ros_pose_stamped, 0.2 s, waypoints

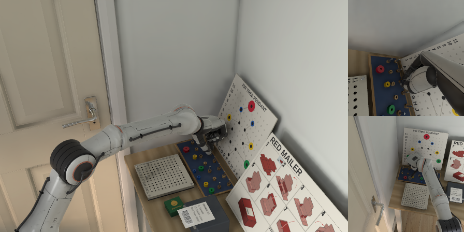R 824 -136 40, 13 -23 -97, 97 22 8, 0, tips 21 54 177, 23 78 178, 9 62 106, -14 57 94, -30 55 84. Base. Camera -246 -789 1169, 63 48 -61, 60 -80 -2
pose: {position: {x: 0.8237, y: -0.1358, z: 0.0404}, orientation: {x: 0.625, y: 0.770, z: -0.047, w: 0.124}}
gripper: {position: 0.0000}
thumb: {thumb_x: 0.0213, thumb_y: 0.0536, thumb_z: 0.1767}
index: {index_x: 0.0232, index_y: 0.0780, index_z: 0.1784}
middle: {middle_x: 0.0086, middle_y: 0.0618, middle_z: 0.1055}
ring: {ring_x: -0.0142, ring_y: 0.0573, ring_z: 0.0937}
little: {little_x: -0.0301, little_y: 0.0554, little_z: 0.0843}
base: {forward: 0.0000, left: 0.0000, turn_left: 0.000}

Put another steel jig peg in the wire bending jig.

pose: {position: {x: 0.8238, y: -0.1352, z: 0.0402}, orientation: {x: 0.625, y: 0.770, z: -0.047, w: 0.124}}
thumb: {thumb_x: 0.0224, thumb_y: 0.0601, thumb_z: 0.1748}
index: {index_x: 0.0242, index_y: 0.0729, index_z: 0.1764}
middle: {middle_x: 0.0086, middle_y: 0.0608, middle_z: 0.1005}
ring: {ring_x: -0.0142, ring_y: 0.0573, ring_z: 0.0898}
little: {little_x: -0.0291, little_y: 0.0554, little_z: 0.0804}
base: {forward: -0.0001, left: 0.0000, turn_left: 0.000}
